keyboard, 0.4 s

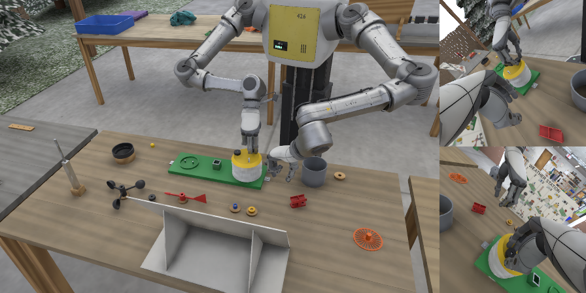R 79 723 966, 0 100 0, -21 0 -98, 22, tips 15 30 134, 26 67 136, 7 68 136, -11 43 68. L 158 716 796, 0 100 1, 75 1 -67, 33, tips 15 -26 134, 26 -75 135, 7 -75 136, -11 -44 71. Base. Camera 847, -4 59 81, 100 7 0

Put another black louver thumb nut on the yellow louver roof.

R> a1 w1 q46 z6 thumb 0 -3 0 index 0 4 0 middle 0 4 0 L> a1 w1
